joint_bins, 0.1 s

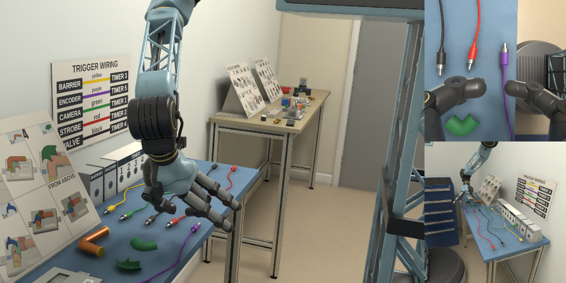R joints 30 98 39 122 62 -81 106, 390 -1 922, -6 -47 -88, -100 4 5, 22, tips 0 -24 158, 30 125 157, 0 22 160, -30 125 156. Torso joints 916. Camera 48 921 1350, 28 -93 -25, -95 -30 6

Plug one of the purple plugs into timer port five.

129 130 126 126 129 131 125 37 128 128 128 128 128 128 128 128 128 128 128 128 128
